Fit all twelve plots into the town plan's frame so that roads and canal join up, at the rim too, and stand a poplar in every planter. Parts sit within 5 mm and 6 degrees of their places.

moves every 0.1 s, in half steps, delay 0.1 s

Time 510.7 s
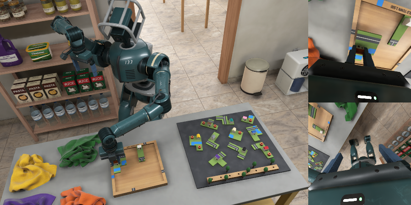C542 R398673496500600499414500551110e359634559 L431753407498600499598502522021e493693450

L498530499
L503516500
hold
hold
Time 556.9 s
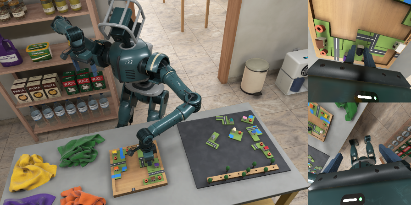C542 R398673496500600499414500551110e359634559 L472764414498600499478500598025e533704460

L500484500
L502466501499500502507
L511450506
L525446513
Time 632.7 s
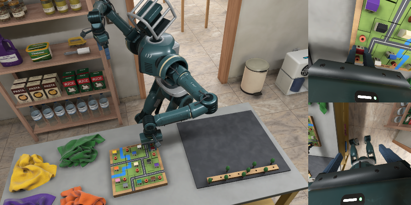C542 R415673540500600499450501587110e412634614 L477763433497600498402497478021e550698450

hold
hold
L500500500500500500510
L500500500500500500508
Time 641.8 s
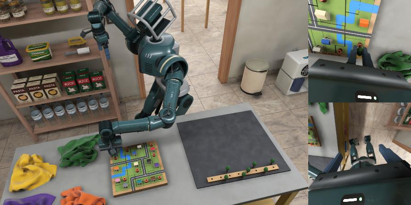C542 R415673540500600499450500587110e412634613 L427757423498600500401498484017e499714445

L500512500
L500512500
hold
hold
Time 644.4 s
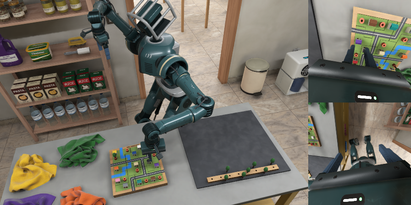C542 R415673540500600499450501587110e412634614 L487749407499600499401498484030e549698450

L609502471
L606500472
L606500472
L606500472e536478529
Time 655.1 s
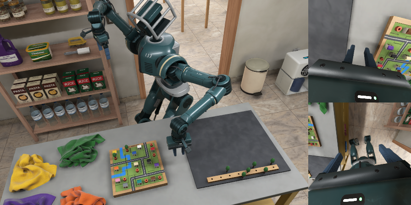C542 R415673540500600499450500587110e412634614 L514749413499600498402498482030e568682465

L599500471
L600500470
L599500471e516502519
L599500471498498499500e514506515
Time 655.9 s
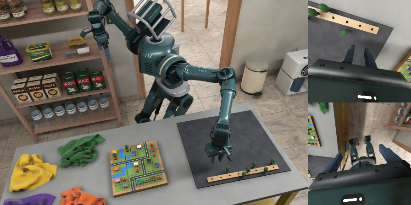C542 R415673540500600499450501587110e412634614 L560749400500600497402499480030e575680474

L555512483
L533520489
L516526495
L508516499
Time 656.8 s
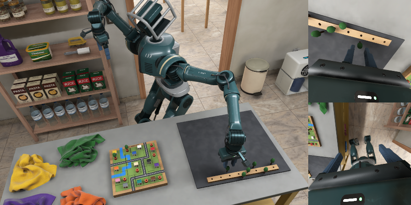C542 R415673540500600499450501587110e412634614 L571754397500600497402500480030e574682472

L498526499
L498534499499498502500
L500536500
L500528500500500500500
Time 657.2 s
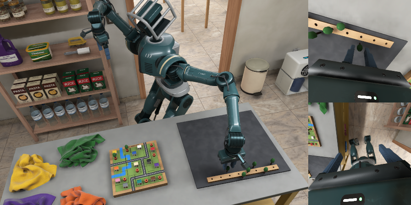C542 R415673540500600499450500587110e412634614 L570759397500600497402499480030e574684471

L498518499
L498508499
L500504500
L502500501500500500470
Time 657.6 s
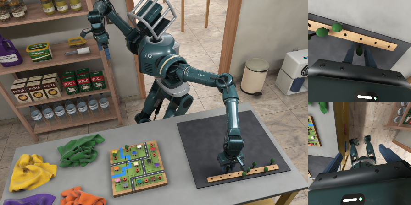C542 R415673540500600499450500587110e412634614 L570763397500600497402499480030e573685470

L500500500
hold
hold
hold
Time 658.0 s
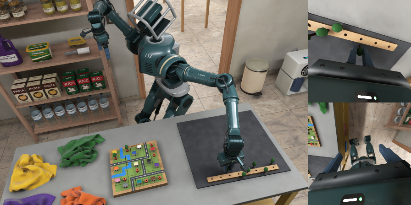C542 R415673540500600499450501587110e412634613 L570763397500600497402499480017e573685470

hold
L500484500
L500466500
L497448500500498500500
L486436499500496500500e504484511
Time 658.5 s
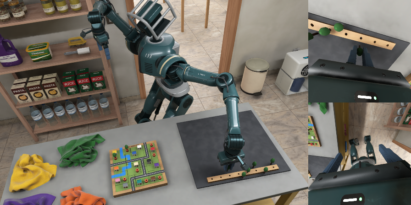C542 R415673540500600499450500587110e412634613 L570758397500600497402499480017e574683471

L460432497500486500500e501486506
L434440495500476500500
L411460496500468500500
L396482495500466500500
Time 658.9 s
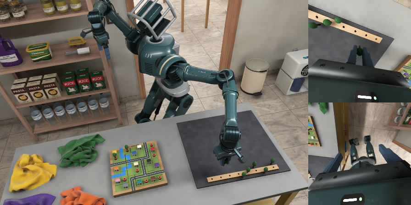C542 R415673540500600499450500587110e412634613 L562745397500600497405499470017e573680472

L391494496500464500500
L391500496500462500500
L392500494500462500500
L390500493500464500500e464532458
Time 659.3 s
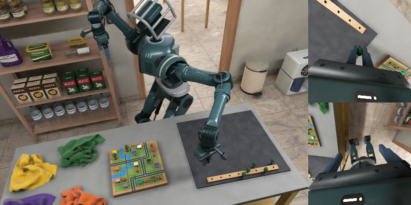C542 R415673540500600499450500587110e412634613 L535743396500600497418498442017e566681464

L389500495500464500500e461542459
L389500495499464502500
L390500493500462500500
L390500493500462500500
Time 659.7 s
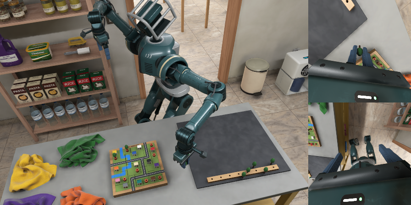C542 R415673540500600499450500587110e412634613 L514743395500600497434498425017e559688456

L389500495499464502500
L388498494499464502500
L388498494500464500500e401552469
L388498494498464499500
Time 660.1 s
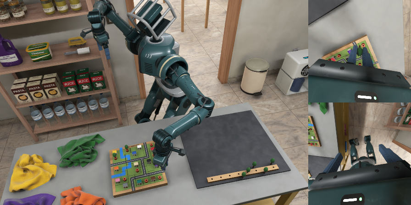C542 R415673540500600499450500587110e412634613 L487743393498600499461498408017e536706445

L386496495497464500500
L388498496499462502500
L394498496499464502500
L396500495499468502500
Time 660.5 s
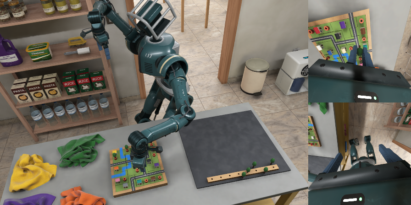C542 R415673540500600499450500587110e412634614 L462743392498600499489499401017e512709443

L408502494499476502500
L424506496499486502500
L452524497499494502500
L477540498
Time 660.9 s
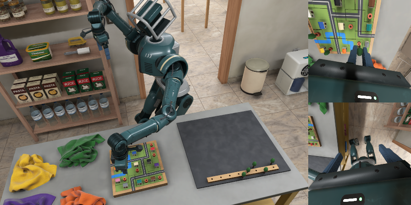C542 R415673540500600499450500587110e412634614 L445744391498600500504500400017e497707444

L494542498500500500500
L498532499
L500516500
hold
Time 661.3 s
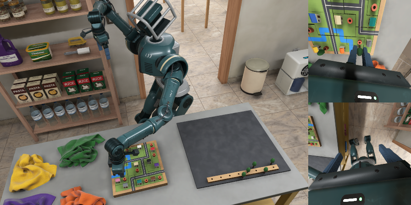C542 R415673540500600499450500587110e412634614 L442752391498600499505500400017e494709445

hold
hold
L503510500
L504520501
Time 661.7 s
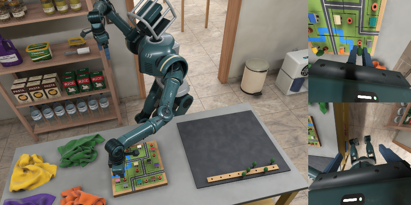C542 R415673540500600499450501587110e412634614 L442753391498600499505499400017e494710445

L504520501
L500514500
L499512502
L499512502
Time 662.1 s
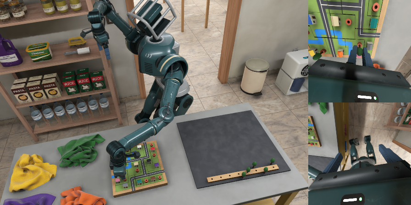C542 R415673540500600499450500587110e412634614 L443757391498600499505499400017e495711445

L500512500
L500512500
L500512500
L500512500
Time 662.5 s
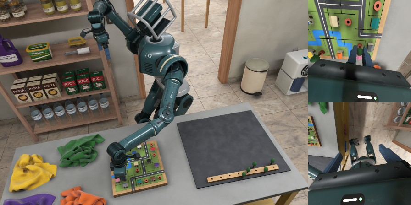C542 R415673540500600499450500587110e412634614 L443759391498600499505499400017e495713446

hold
hold
L500504500500500500510
L500504500500500500507
hold
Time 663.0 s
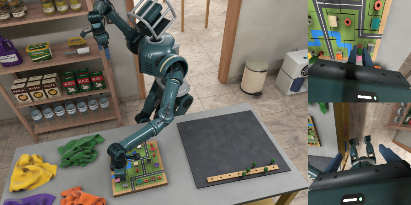C542 R415673540500600499450501587110e412634614 L443760391498600499505499400020e495713446

L500498500
hold
L500488500
L500474500
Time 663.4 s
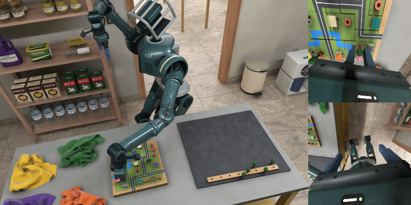C542 R415673540500600499450500587110e412634614 L443760391498600499505499400024e495713446

L500458500
L500444500
L500438500
L500440500
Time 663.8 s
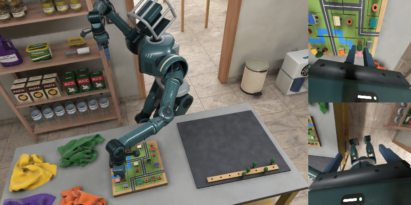C542 R415673540500600499450500587110e412634614 L443752391498600499505499400024e495710445

L501446498
L500456500
L500472500
hold
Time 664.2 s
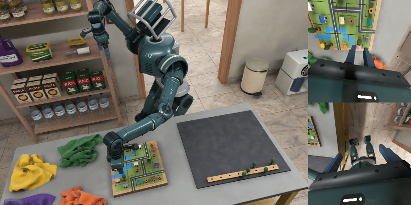C542 R415673540500600499450500587110e412634614 L443739391498600499504499400024e493703445

hold
hold
hold
hold
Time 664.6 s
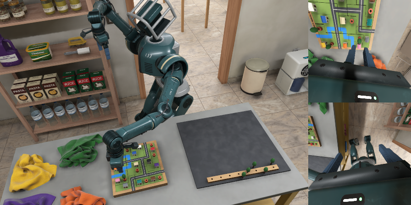C542 R415673540500600499450500587110e412634614 L443739391498600499504499400024e493703445

L508502496
L524508488501500498500
L547514477
L573520469504500498500
L599524461506502499500
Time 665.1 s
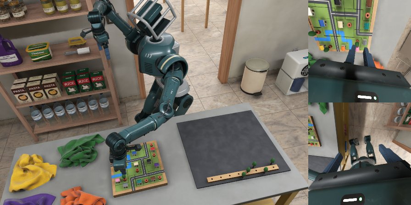C542 R415673540500600499450501587110e412634614 L448741389499600500504500400024e496704444

L622526456506502499500e570498487
L642526456506502499500e583496492
L661524461506500499500e592492496
L678522468506500499500e598492503
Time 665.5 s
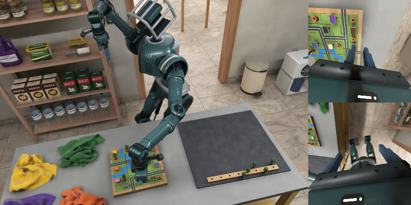C542 R415673540500600499450501587110e412634614 L478747379500600504503504400024e516703442

L691516475504500501500e602486511
L696508488502498501500
L697500500
L697492510499498502500
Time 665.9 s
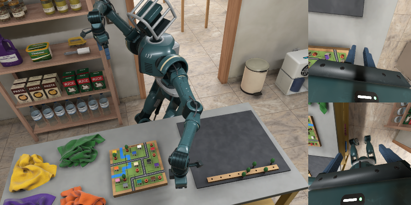C542 R415673540500600499450501587110e412634613 L515749375499600506504506400024e533701444

L689484521496496502500
L675478530
L658474535496498499500
L635474536494498498500e560478540
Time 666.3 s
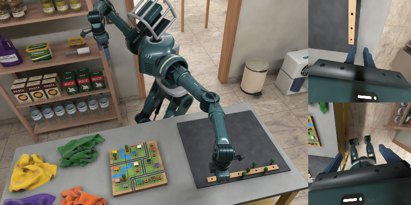C542 R415673540500600499450501587110e412634613 L557746379499600503506503400024e553696452

L614474538494496498500e553484537
L591480532496496499500e537484530
L564484525
L536490515498500499500
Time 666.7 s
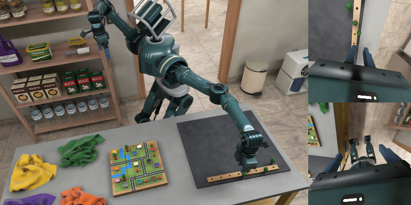C542 R415673540500600499450501587110e412634613 L583740387499600499508499400024e564691460

L515496506
hold
L498500499
hold
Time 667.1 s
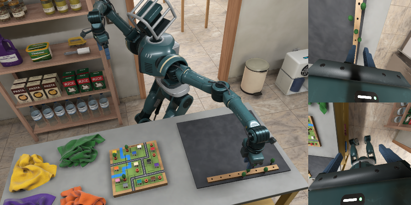C542 R415673540500600499450500587110e412634613 L588739389500600498508498400024e566690462

L500500500500500500506
L500516500
L498534499
L497548500
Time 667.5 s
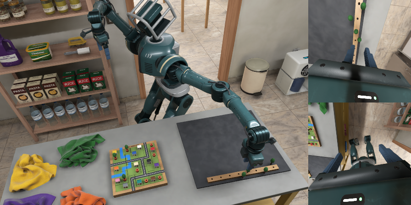C542 R415673540500600499450501587110e412634614 L588741389500600498508498400030e566691462

L499554502
L500550500
L498540499
L500522500
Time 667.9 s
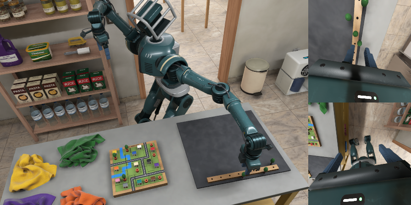C542 R415673540500600499450501587110e412634614 L587752389500600498508498400030e567694462

hold
L502500501
L500500500
L500502500
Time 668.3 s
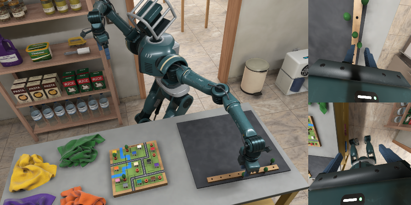C542 R415673540500600499450501587110e412634614 L587754389500600498508498400030e567694462

L502510501
L503522502
L502532501
L500536500
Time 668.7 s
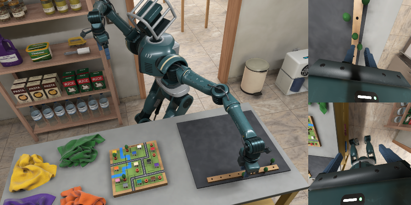C542 R415673540500600499450501587110e412634613 L588757389500600498508498400030e567695462

L500530500
L500522500
L500512500
hold
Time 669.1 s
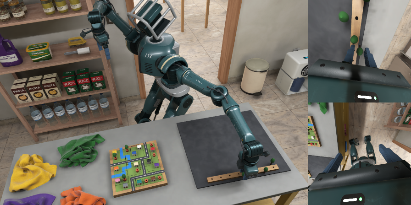C542 R415673540500600499450500587110e412634613 L588764389500600498508498400030e566697461

L500500500500498500500
L500500500500498500470
hold
hold
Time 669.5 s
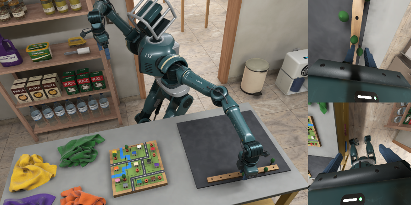C542 R415673540500600499450500587110e412634613 L588764389500600498509498400024e566697461

hold
hold
hold
L500486500
L500468500
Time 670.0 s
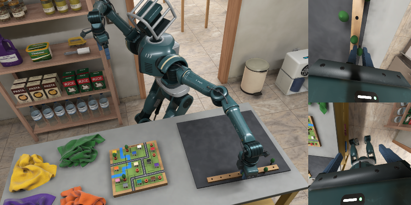C542 R415673540500600499450500587110e412634613 L588763389500600498508498400017e566696461

L497452500500502500500
L490440500e510486513
L470434503500508500500
L445438507500516500500
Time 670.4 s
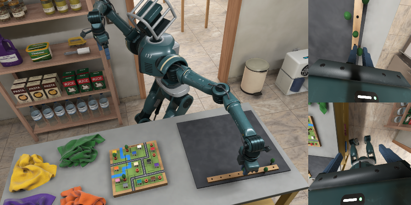C542 R415673540500600499450500587110e412634613 L586752389500600498507498400017e568694463

L420454510500520500500
L403474513500524503500
L396490512500526503500
L396500512502526501500
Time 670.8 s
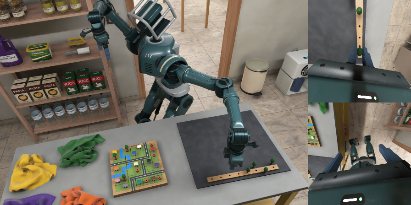C542 R415673540500600499450500587110e412634613 L565743391500600497488497401017e572689467

L397502511500526500500e495506494
L394500511500526500500e490510487
L396500512502526501500e483508482
L396502512502526501500e476508475
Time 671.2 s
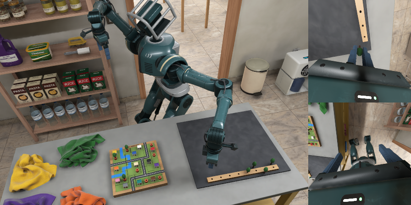C542 R415673540500600499450500587110e412634613 L544743393500600497471497404017e571690466

L394502511502526501500e473510475
L394500511499526502500e470510473
L397500511499526502500e465516469
L396498510500526500500
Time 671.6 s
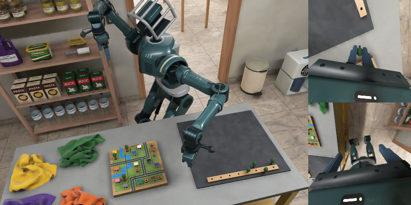C542 R415673540500600499450500587110e412634613 L521743396499600498452497412017e565692460

L396498510500526500500
L397500511500526500500
L394500511500528500500
L397500511500526500500
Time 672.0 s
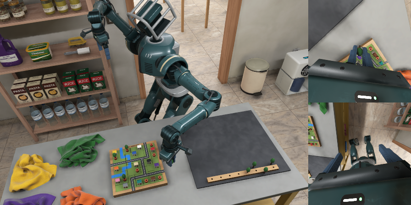C542 R415673540500600499450500587110e412634613 L498743398498600498436498423017e554696452

L396500510499526502500
L397498511499526502500
L400498510500524500500
L404500511500522500500
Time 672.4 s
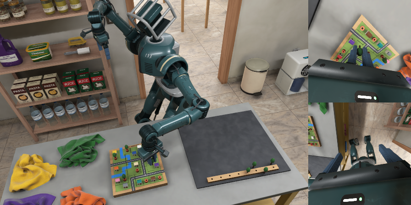C542 R415673540500600499450500587110e412634613 L476743401498600498422497437017e539700446

L414504508499516502500
L430508507499508502500
L458524503500504500500
L483538502
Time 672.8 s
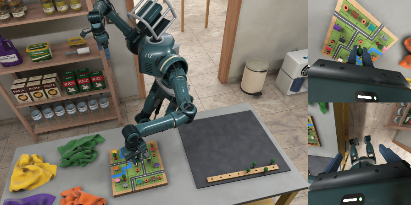C542 R415673540500600499450500587110e412634613 L458745403497600499416497446017e523703442

L497540500
L500530500
L500516500
hold
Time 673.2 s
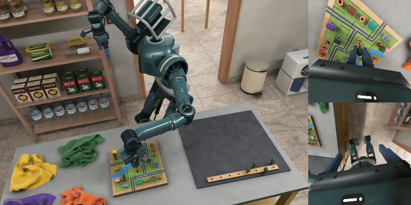C542 R415673540500600499450500587110e412634613 L457752403498600499416497446017e522706442

hold
L503508500
L503518500
L500518500
L500514500
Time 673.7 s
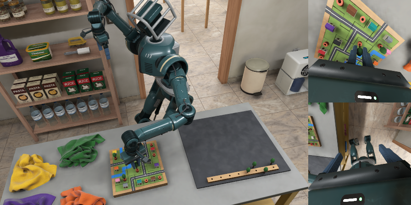C542 R415673540500600499450500587110e412634613 L457754403498600499416497446017e522706442

L500512500
L500510500e504494501
L500512500
L500512500
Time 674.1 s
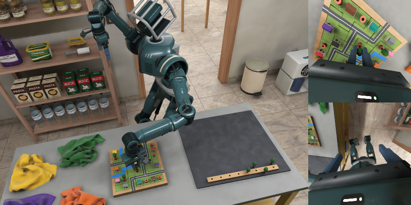C542 R415673540500600499450500587110e412634613 L457757403498600499416497446017e522706442

L500514500
L500512500
hold
hold
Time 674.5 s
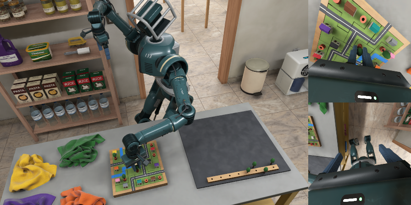C542 R415673540500600499450500587110e412634613 L457759403498600499416497446017e522707443

hold
L500502500500500500510
hold
hold
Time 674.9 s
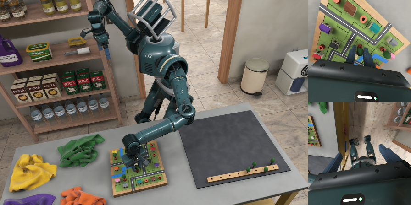C542 R415673540500600499450500587110e412634614 L457760403498600499416497446026e522707443

hold
L500492500
L500476500
L506458499500500500503
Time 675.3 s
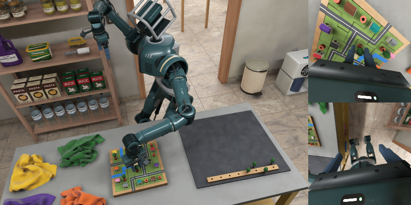C542 R415673540500600499450500587110e412634614 L457757403498600499416497446027e522706443

L514448498
L537456497
L572478497
L598496496
